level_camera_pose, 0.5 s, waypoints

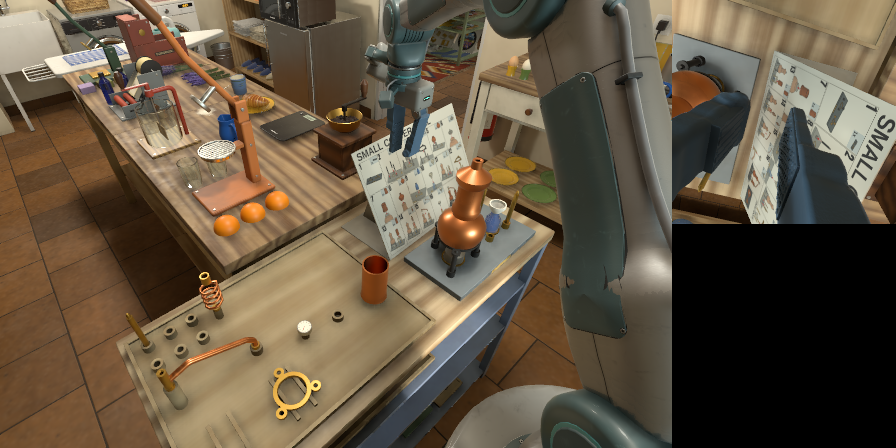R 124 410 727, 0 100 0, -65 0 76, 26. Base. Camera 738, -2 66 75, 100 3 0
R531603432500600500435500576026 B500500500

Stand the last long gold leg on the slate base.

R486608411500600499413501549026
